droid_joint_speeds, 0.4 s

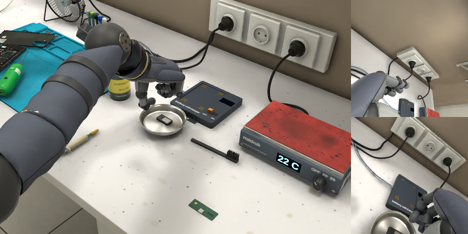R joints 70 6 -77 78 -135 57 -144, 603 131 68, 8 9 -99, 78 61 12, 10, tips 18 29 106, 18 65 108, 6 43 71, -10 41 61, -22 39 55. L joints -41 48 50 131 82 -34 95, 441 393 239, 66 -75 2, -69 -60 41, 96, tips 15 12 123, 21 -106 124, 4 -106 125, -13 -107 122, -28 -104 102. Torso joints 586. Camera 564 -576 568, 8 79 -61, 100 -9 2

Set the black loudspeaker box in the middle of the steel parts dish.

[-0.17, 0.46, 0.08, 1.03, -0.81, 0.08, 0.56, 0.89, 0.000, 0.000, 0.000, 0.000, 0.000, 0.000, 0.000, -0.001, 0.004, 0.000, 0.004, 0.009, -0.001, -0.001, 0.005, 0.00, 0.01, 0.00, -0.01, 0.00, 0.00, 0.00, 0.00, 0.000, 0.000, 0.000, 0.000, 0.000, 0.000, 0.000, 0.000, 0.000, 0.000, 0.000, 0.000, 0.000, 0.000, 0.000, -0.003]
